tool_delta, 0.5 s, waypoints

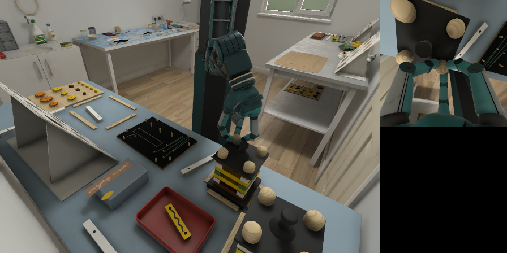R 144 353 444, 0 100 1, -61 -1 79, 19, tips 0 -20 151, 13 7 149, -16 9 151. Base. Camera 501, 2 58 81, 100 -3 0

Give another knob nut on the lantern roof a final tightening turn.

R499497500501501513485t500526485i474484479m532482475 B500500500
